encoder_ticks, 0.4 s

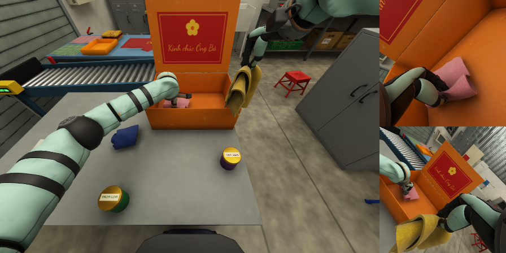R joints 129 77 -86 109 113 -77 76, 555 -153 312, 5 8 -99, 98 21 7, 0, tips 8 33 103, 18 43 106, 4 48 107. L joints 86 30 -58 64 69 -87 85, 706 78 40, -4 0 -100, -99 -12 4, 6, tips 3 -30 104, 17 -46 105, 3 -52 106. Torso joints 150. Base. Head 0 36. Camera 212 -1 475, 64 0 -77, 0 -100 0
3521,2922,1065,3287,3330,1167,2911,0,8,33,103,18,43,106,4,48,107,3026,2384,1384,2772,2828,1052,3012,6,3,-30,104,17,-46,105,3,-52,106,150,0,0,2048,2049,2453

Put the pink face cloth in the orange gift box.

3521,2922,1065,3287,3330,1167,2910,0,18,70,81,15,17,90,4,32,97,3026,2387,1385,2779,2824,1051,3017,49,13,-9,104,17,-69,105,4,-69,105,150,0,0,2048,2049,2453
